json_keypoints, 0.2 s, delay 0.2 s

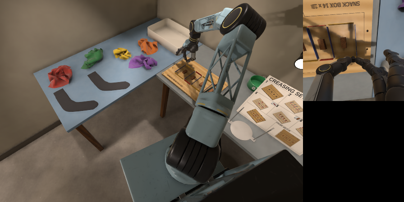R 741 -493 116, 5 1 -100, 99 15 5, 9, tips 0 -18 175, 30 95 176, 0 14 178, -30 95 177. Base. Head -25 56. Camera 4 173 922, 50 -23 -83, -42 -91 0
{"arm": {"points": [735.5, -493.9, 235.7, 727.0, -495.0, 115.1, 755.6, -490.6, 116.6], "thumb": [0.0, -17.8, 175.5], "index": [30.3, 95.2, 175.9], "middle": [0.0, 14.5, 177.9], "ring": [-30.3, 94.6, 176.7]}, "base": [0.0, 0.0, 0.000], "head": [-0.437, 0.983]}

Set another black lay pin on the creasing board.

{"arm": {"points": [798.3, -480.8, 199.5, 795.5, -481.7, 79.1, 814.9, -477.3, 80.3], "thumb": [0.0, -10.1, 172.4], "index": [30.3, 94.9, 176.0], "middle": [0.0, 1.9, 172.9], "ring": [-30.3, 94.5, 176.7]}}
